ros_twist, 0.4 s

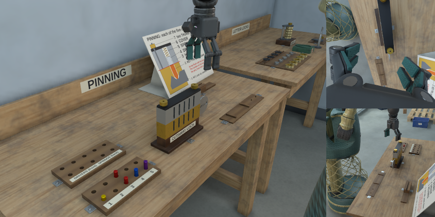R 501 -490 267, -1 0 -100, 69 -72 0, 104. Camera 303 390 564, 32 -83 -46, -94 -35 -1

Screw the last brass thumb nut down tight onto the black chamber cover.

twist: {linear: {x: -0.077, y: 0.076, z: 0.053}, angular: {x: 0.00, y: 0.00, z: 0.00}}
gripper: {position: 0.112}
